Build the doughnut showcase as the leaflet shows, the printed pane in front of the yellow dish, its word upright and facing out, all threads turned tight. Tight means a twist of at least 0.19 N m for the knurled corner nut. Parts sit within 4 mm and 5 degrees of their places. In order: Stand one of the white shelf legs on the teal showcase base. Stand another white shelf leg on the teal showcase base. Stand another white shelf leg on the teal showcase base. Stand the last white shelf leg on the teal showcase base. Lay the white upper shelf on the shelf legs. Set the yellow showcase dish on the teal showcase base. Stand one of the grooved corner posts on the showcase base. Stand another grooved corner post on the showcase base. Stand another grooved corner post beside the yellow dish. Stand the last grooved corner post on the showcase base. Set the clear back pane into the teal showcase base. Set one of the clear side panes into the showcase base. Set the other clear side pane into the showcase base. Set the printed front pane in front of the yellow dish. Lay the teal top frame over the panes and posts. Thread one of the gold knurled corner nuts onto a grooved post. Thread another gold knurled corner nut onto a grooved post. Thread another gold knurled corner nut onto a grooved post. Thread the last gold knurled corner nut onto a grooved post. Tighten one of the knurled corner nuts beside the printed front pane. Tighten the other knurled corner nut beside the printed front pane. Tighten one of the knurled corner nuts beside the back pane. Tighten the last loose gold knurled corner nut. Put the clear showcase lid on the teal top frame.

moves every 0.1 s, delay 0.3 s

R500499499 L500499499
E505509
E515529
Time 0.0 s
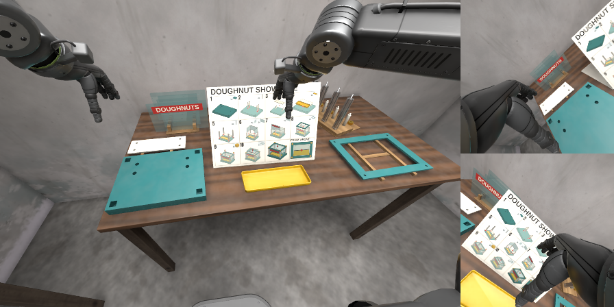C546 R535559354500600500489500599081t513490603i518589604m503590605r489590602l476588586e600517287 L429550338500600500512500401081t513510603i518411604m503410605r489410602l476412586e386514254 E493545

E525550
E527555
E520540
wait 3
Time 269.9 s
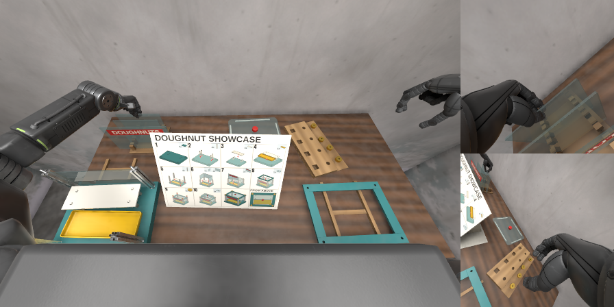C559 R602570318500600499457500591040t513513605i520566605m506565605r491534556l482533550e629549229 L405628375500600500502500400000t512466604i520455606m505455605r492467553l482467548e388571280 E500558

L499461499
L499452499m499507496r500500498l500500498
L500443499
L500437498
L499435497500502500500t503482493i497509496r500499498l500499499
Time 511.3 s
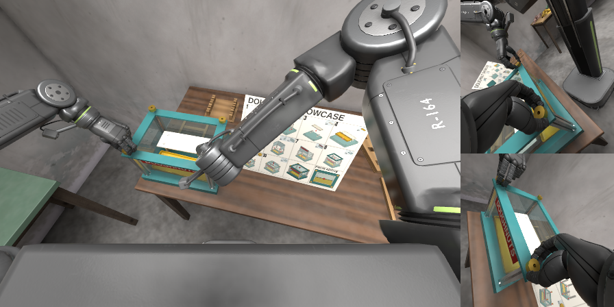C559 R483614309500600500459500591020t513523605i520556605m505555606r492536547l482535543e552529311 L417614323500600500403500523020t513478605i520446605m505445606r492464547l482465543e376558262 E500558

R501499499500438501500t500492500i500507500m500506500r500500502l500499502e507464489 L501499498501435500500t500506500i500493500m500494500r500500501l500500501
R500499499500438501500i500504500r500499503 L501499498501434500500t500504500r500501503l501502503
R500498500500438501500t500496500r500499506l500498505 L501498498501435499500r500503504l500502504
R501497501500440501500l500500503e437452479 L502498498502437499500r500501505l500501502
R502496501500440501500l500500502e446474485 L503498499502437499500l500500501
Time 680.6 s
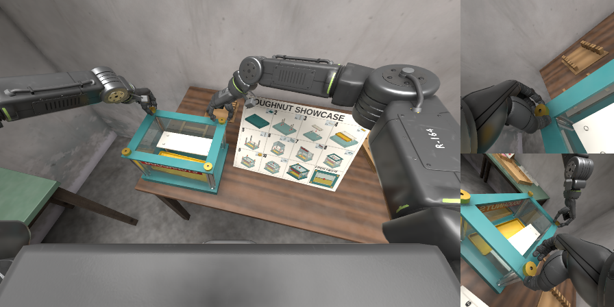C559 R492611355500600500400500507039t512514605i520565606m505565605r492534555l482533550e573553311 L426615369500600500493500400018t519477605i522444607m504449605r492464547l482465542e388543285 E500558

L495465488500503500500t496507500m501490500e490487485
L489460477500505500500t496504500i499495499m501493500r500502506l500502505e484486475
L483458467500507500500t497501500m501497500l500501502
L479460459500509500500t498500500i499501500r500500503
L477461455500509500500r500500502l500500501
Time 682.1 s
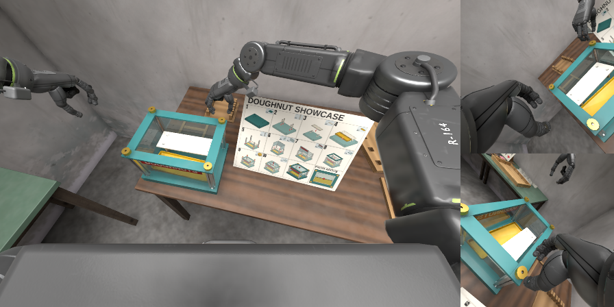C559 R492603356500600500400500507039t512514605i520565605m505566605r492534555l482533550e573548311 L405577331500600501467501406035t513484605i520437606m505437605r492466556l482467550e371548243 E500558

L491488480
L496494490
hold
hold
hold
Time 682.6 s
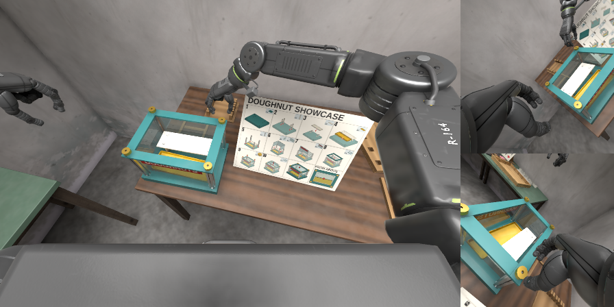C559 R492603356500600500400500507039t512514605i520565605m505566605r492534555l482533550e573548311 L398569318500600501458501409035t513484605i520437606m505437605r492466556l482467550e371555231 E500558

B500497503
B500489511
B500477523
B500464536
B500453547
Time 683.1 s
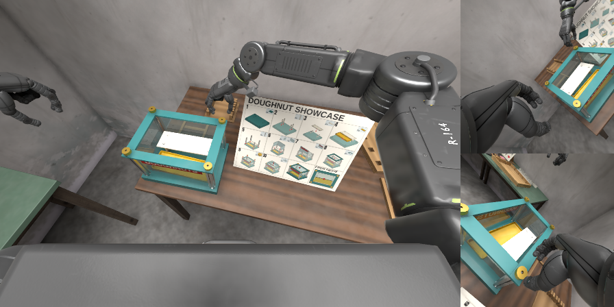C559 R492603356500600500400500507039t512514605i520565605m505566605r492534555l482533550e574548311 L398569318500600500458501409035t513484605i520437606m505437605r492466556l482467550e371555231 E500558

B500444556
B501438563
B502434567
B502432568
L500500500 B502433567
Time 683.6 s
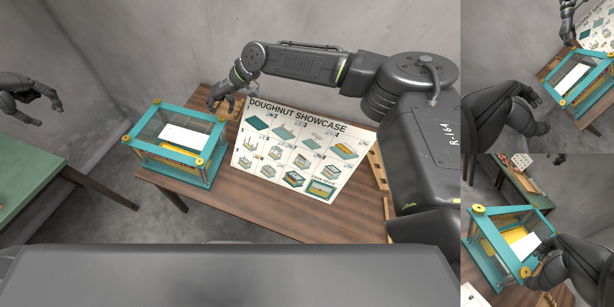C559 R493603356500600500400500507039t512514605i520565605m505566605r492534555l482533550e573548310 L398569318500600500458501409035t513484605i520437606m505437605r492466556l482467550e369554234 E500558

B502437564
B501444557
B500452549
B500462538
B500474526
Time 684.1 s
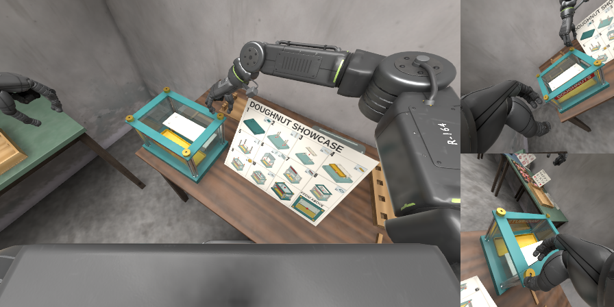C559 R492603356499600500400499507039t512514605i520565605m505566605r492534555l482533550e571548310 L397569318500600500458500409035t513484605i520437606m505437605r492466556l482467550e368555234 E500558

B500487513
hold
hold
hold
hold
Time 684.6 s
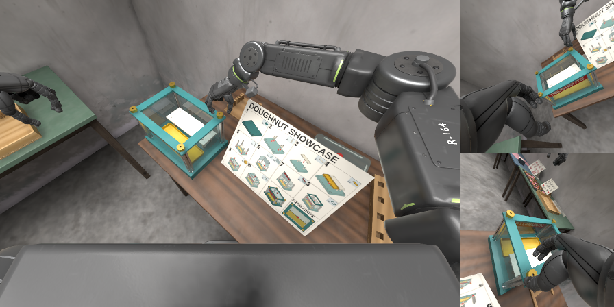C559 R492603356499600500400499507039t512514605i520565605m505566605r492534555l482533550e572548311 L397569318500600500458500409035t513484605i520437606m505437605r492466556l482467550e370555231 E500558

hold
hold
hold
hold
hold
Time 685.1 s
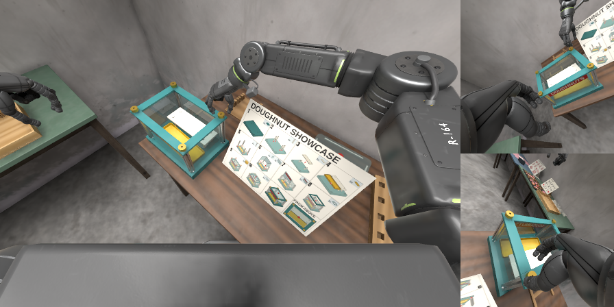C559 R492603356500600500400500507039t512514605i520565605m505566605r492534555l482533550e573548311 L398569318500600500458500409035t513484605i520437606m505437605r492466556l482467550e371555231 E500558

hold
hold
R502485499500502500500
R502469498500504500500
R502451498500507500500
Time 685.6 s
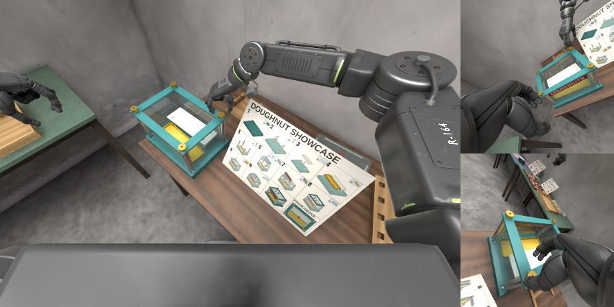C559 R492603356500600500400500507039t512514605i520565605m505566605r492534555l482533550e573548311 L397569318500600500458500409035t513484605i520437606m505437605r492466556l482467550e371555231 E500558

R507444497500509500500e510468494
R525455496500510500500e523472489
R545473495500510500500e538482483
R561492494500509500500e549493477
R568503493499509500500e552499473
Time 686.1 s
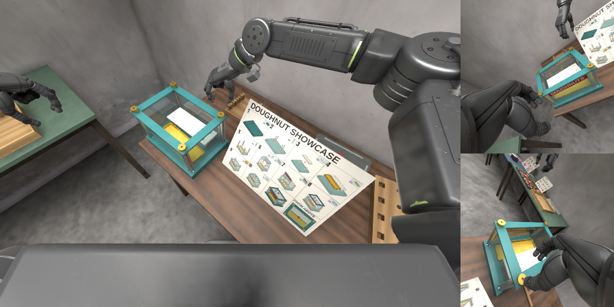C559 R493589356500600500401500515039t512514605i520565605m505566605r492534555l482533550e576541310 L397569318500600500458500409035t513484605i520437606m505437605r492466556l482467550e371555231 E500558

R569510492499509500500
R569513492499510500500
R568515492500510500500
R568516492500510500500e542510465
R568517492499509500500e538510464
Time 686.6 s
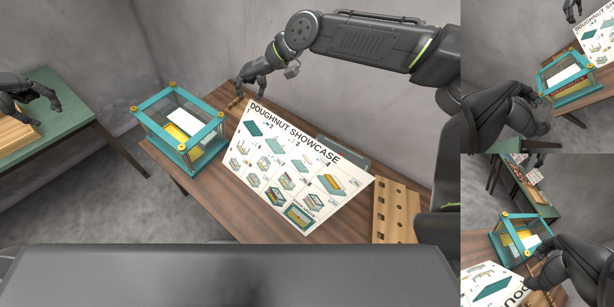C559 R517586353499600500404499528039t512514605i520565605m505566605r492534555l482533550e593536301 L397569318500600500458500409035t513484605i520437606m505437605r492466556l482467550e371555231 E500558

R568517492499509500500e534510464
R568518492499510500500e530513465
R567518493500510499500e528512463
R567519493500510499500e524512465
R566520493500510499500e520511468
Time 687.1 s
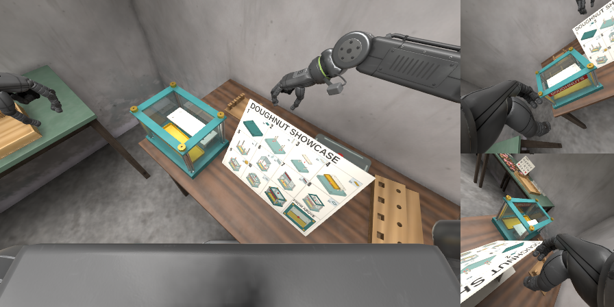C559 R544593351499600500409499541039t512514605i520565605m505566605r492534555l482533550e611541287 L397569318500600500458501409035t513484605i520437606m505437605r492466556l482467550e371555231 E500558

R566521492500510499500e517511470
R566521492500510500500e515509470
R566522492500509500500
R565522493500509500500
R564523493500510499500
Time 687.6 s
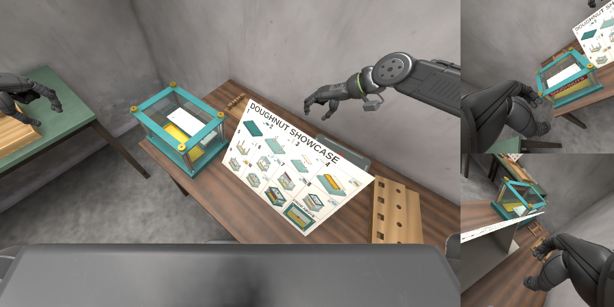C559 R571601348499600500416499554039t512514605i520565605m505566605r492534555l482533550e621546272 L397569318500600500458500409035t513484605i520437606m505437605r492466556l482467550e371555231 E500558

R564524493500510499500
R564526493500510499500
R562529493500510499500
R556534493500510499500
R548541494500510499500
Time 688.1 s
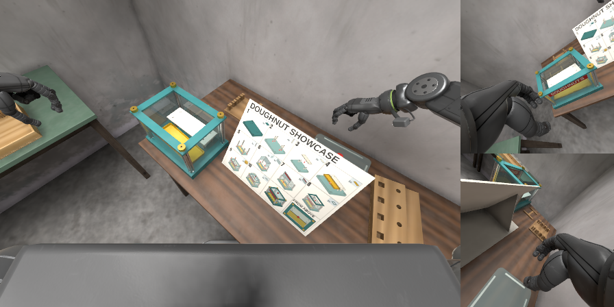C559 R598611346499600500424499565039t512514605i520565605m505566605r492534555l482533550e625550262 L397569318500600500458500409035t513484605i520437606m505437605r492466556l482467550e371555231 E500558

R532551496500510499500e496512510
R517560498500510499500
R505565499500510499500
R500564499500509499500
R499555498500507500500
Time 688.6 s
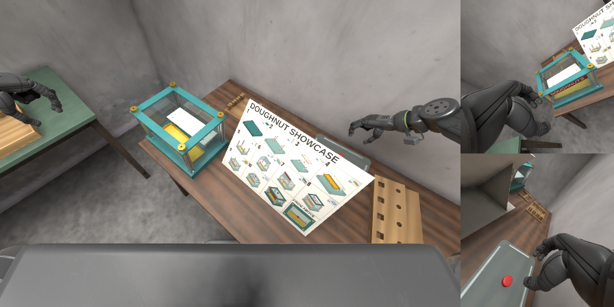C559 R618627344499600500433499575039t512514605i520565605m505566605r492534555l482533550e625554261 L397569318500600500458500409035t513484605i520437606m505437605r492466556l482467550e371555231 E500558

R499542499
R499526499
R499513499501501499500
hold
R499500499
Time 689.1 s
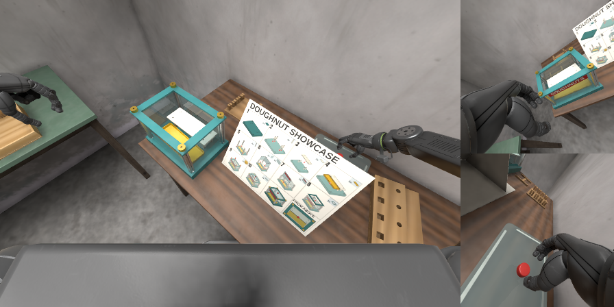C559 R619650344499600499441500581039t512514605i520565605m505566605r492534555l482533550e622564267 L397569318500600500458500409035t513484605i520437606m505437605r492466556l482467550e371555231 E500558

hold
hold
R499505500
R498512501500499500500e495513504
R498516501e493516504
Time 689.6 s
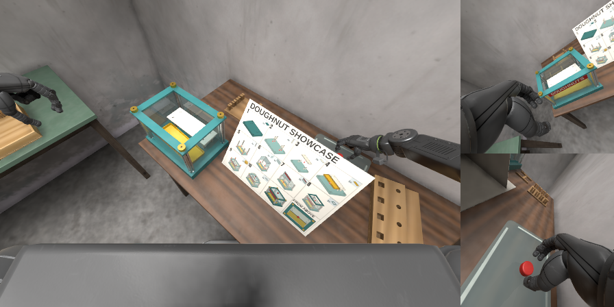C559 R618652344500600500442500581039t512514605i520565605m505566605r492534555l482533550e621565268 L397569318500600500458500409035t513484605i520437606m505437605r492466556l482467550e371555231 E500558

R499516500e493515503
R499510499e496511502
hold
hold
R500500499
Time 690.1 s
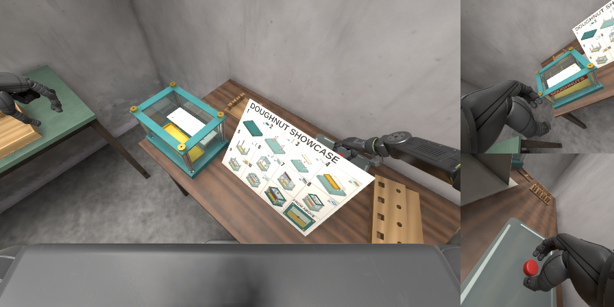C559 R618657344500600500441500581039t512514605i520565605m505566605r492534555l482533550e619569269 L397569318500600500458500409035t513484605i520437606m505437605r492466556l482467550e371555231 E500558

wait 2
Rt500507500i500495500m500495500
hold
Rt500507500m500495500
Rt500506500i500495500m500495500
Rt500505500m500495500
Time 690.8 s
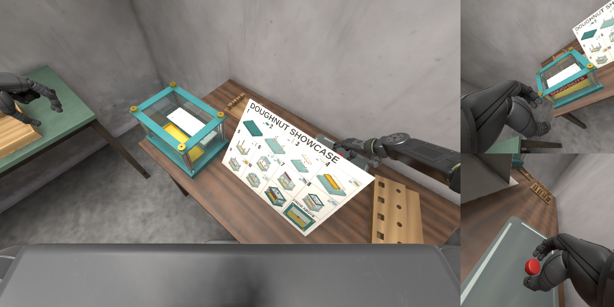C559 R618658344500600500441500581037t512515605i520565605m505565605r492534555l482533550e619571269 L397569318500600500458500409035t513484605i520437606m505437605r492466556l482467550e371555231 E500558

Rt500505500i500495500m500495500
Rt500500499i500495500
Rt500502499i500499500m500499499
Rt501508498i500499499m500497498l501500499
Rt501514497i500497499m500495498r500500498l501500498
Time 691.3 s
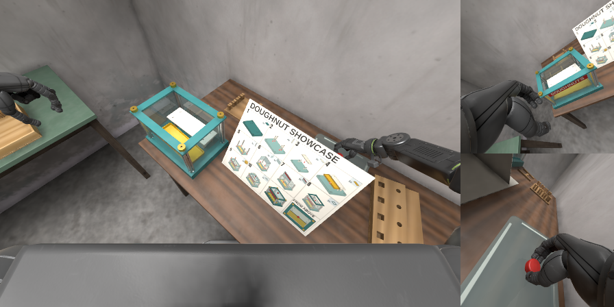C559 R618658344500600500441500581022t513522605i520557605m505557606r492534555l482533550e619571269 L397569318500600500458500409035t513484605i520437606m505437605r492466556l482467550e371555231 E500558

Rt501516496i499495499m500494498
Rt501514496r500500498l501500498
R499494499i499494498m500493498r500500498l500500498
R499484499r500500498
R500470499r500500498l500500498
R500454499
R500442499r500500498l500501498
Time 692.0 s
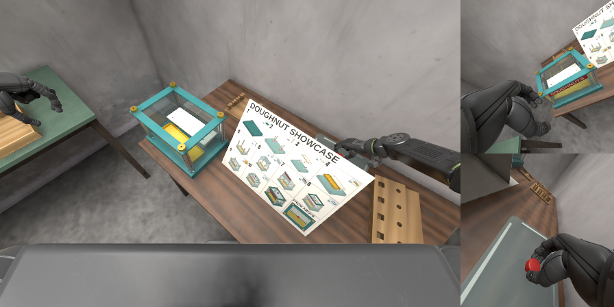C559 R618658344500600500441500581020t513524605i520557605m505557605r492534553l483533548e619571269 L397569318500600500458500409035t513484605i520437606m505437605r492466556l482467550e371555231 E500558

R499434499
R499431499
R500430499t501512497r500500498l500501498
R500429499
R500429499
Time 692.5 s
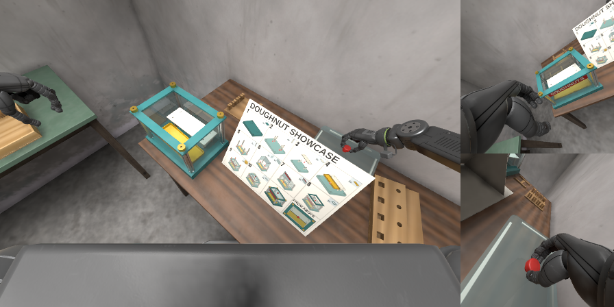C559 R618640344500600500441500581020t513524604i520557605m506557605r492534550l482534545e624561263 L397569318500600500458500409035t513484605i520437606m505437605r492466556l482467550e371555231 E500558

R500429499i499494499r499501499l500501499
R500429499
R493434500
R480441501
R464454504r500501499e499490504 Le499500501
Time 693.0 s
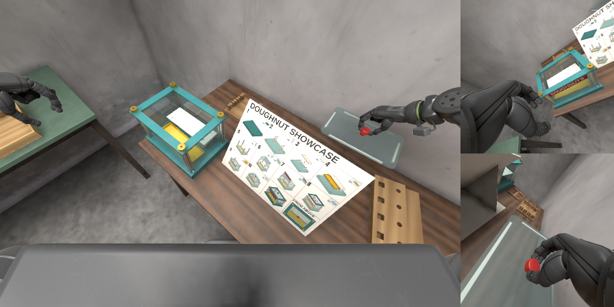C559 R618612344500600500441500581020t513524605i520557605m506557605r492534548l482535543e627552255 L397569318500600500458500409035t513484605i520437606m505437605r492466556l482467550e371555231 E500558

R449467506
R439478507
R434485507
R432488507
R432490507
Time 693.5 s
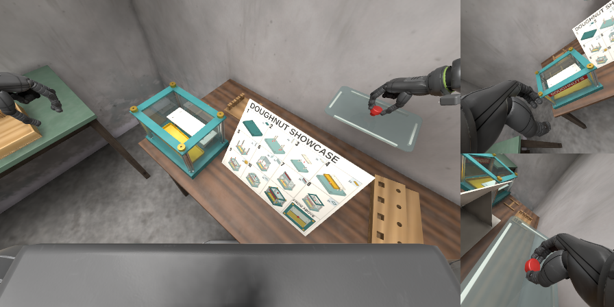C559 R609590346500600500441500581020t513524605i520556605m506557605r491536547l482535543e627548254 L397569318500600500458500409035t513484605i520437606m505437605r492466556l482467550e371555231 E500558

R432491507500501501500
R432492508e487491532
R432493508e484490536
R431493508
R431494507
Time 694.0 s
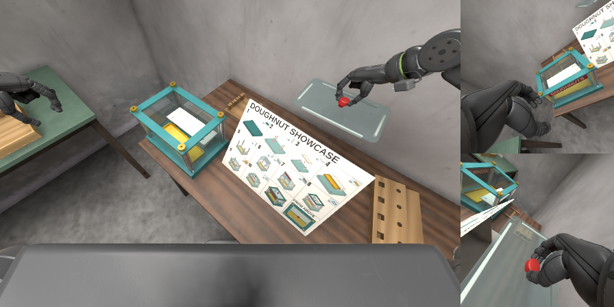C559 R581585349500600500442500581020t513524605i520556605m506557605r491536547l482535543e625547263 L397569318500600500458500409035t513484605i520437606m505437605r492466556l482467550e371555231 E500558

R431494507
R432495507
R432496507
R433496507e462492542
R432496507e458491541
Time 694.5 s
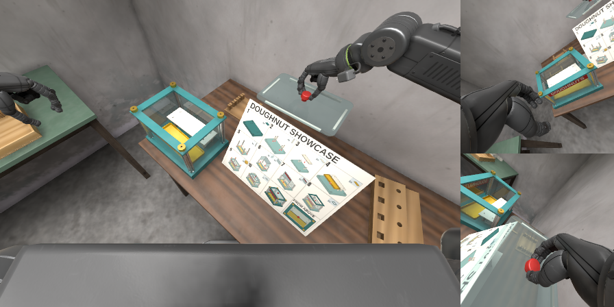C559 R553583353500600500442500582020t513524605i520556605m506557605r491536547l482535543e617543279 L397569318500600500458500409035t513484605i520437606m505437605r492466556l482467550e371555231 E500558

R433496508e456491538
R432497507e451493537
R433497508e448493534
R432497507
R433498507
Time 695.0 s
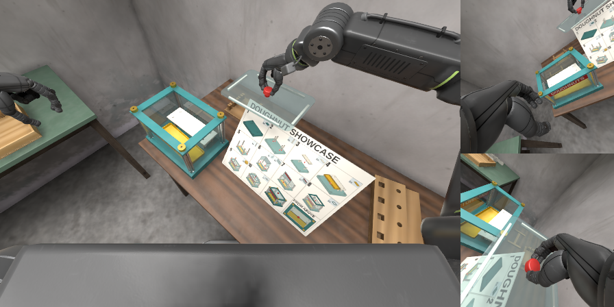C559 R525582356500600499442501582020t513524605i520556605m506557605r491536547l482535543e602540296 L397569318500600500458500409035t513484605i520437606m505437605r492466556l482467550e371555231 E500558

R433499507
R433499508
R433500508e434499517
R433500508
R433502508
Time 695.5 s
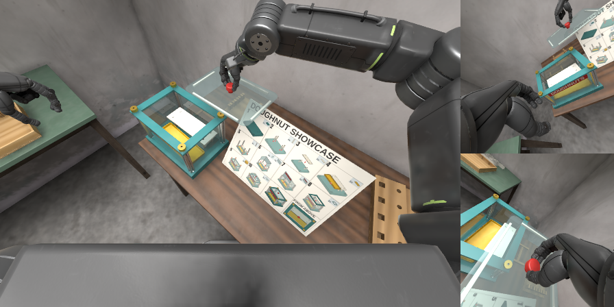C559 R498582360500600499442501582020t513524605i520556605m506557605r491536547l482535543e580538308 L397569318500600500458500409035t513484605i520437606m505437605r492466556l482467550e371555231 E500558

R433503508
R434505508
R440514507
R451526505501501501500e438517491
R467540503e456527491 Le500500500
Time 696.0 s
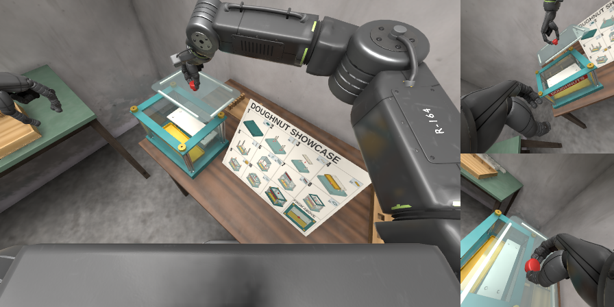C559 R470583364500600499442501582020t513524605i520556605m506557605r491536547l482535543e552539313 L398569318500600500458500409035t513484605i520437606m505437605r492466556l482467550e371555231 E500558

R483551502e475535493
R495553501
R501548500
R503534499501500500500
hold
